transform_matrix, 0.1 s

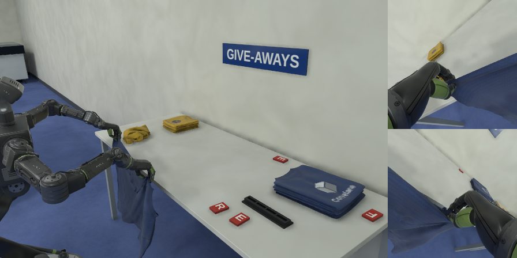R 541 -346 105, 23 2 -97, 97 5 23, 0, tips 17 46 122, 22 60 126, 4 58 126, -13 50 122, -27 52 109. L 569 253 103, 21 2 -98, -97 -13 -21, 0, tips 16 -47 121, 22 -58 126, 5 -55 124, -12 -50 122, -28 -53 110. Base. Camera 114 -1634 828, 44 83 -34, 88 -48 -3
right matrix: -0.052 0.973 0.225 0.541 0.999 0.049 0.018 -0.346 0.006 0.226 -0.974 0.105; gripper: 0.000; thumb: 0.017 0.046 0.122; index: 0.022 0.060 0.126; middle: 0.004 0.058 0.126; ring: -0.013 0.050 0.122; little: -0.027 0.052 0.109
left matrix: 0.127 -0.969 0.211 0.569 -0.992 -0.127 0.016 0.253 0.011 -0.212 -0.977 0.103; gripper: 0.000; thumb: 0.016 -0.047 0.121; index: 0.022 -0.058 0.126; middle: 0.005 -0.055 0.124; ring: -0.012 -0.050 0.122; little: -0.028 -0.053 0.110
base: 0.000 0.000 0.000

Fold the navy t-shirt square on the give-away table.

right matrix: -0.050 0.974 0.221 0.542 0.999 0.048 0.014 -0.348 0.003 0.222 -0.975 0.104; thumb: 0.021 0.082 0.098; index: 0.019 0.031 0.113; middle: 0.005 0.044 0.119; ring: -0.013 0.051 0.121
left matrix: 0.131 -0.969 0.209 0.570 -0.991 -0.130 0.017 0.255 0.011 -0.209 -0.978 0.103; thumb: 0.021 -0.080 0.099; index: 0.020 -0.032 0.113; middle: 0.005 -0.044 0.119; ring: -0.013 -0.051 0.122; little: -0.027 -0.054 0.109
base: 0.034 0.003 0.002
